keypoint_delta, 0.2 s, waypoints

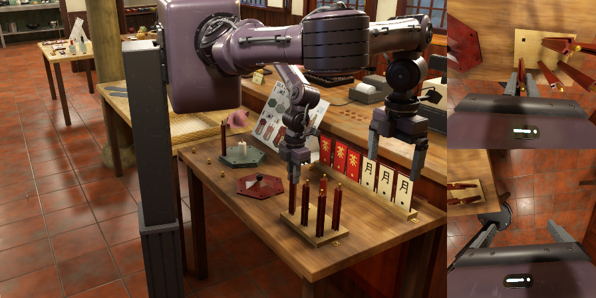R 363 428 833, 0 100 0, 45 0 -89, 110. L 208 667 1216, 0 100 0, 46 0 -89, 19. Base. Camera 826, -1 41 91, 100 4 0

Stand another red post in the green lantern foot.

R500500500 L500488500496499510505499492 B500500500
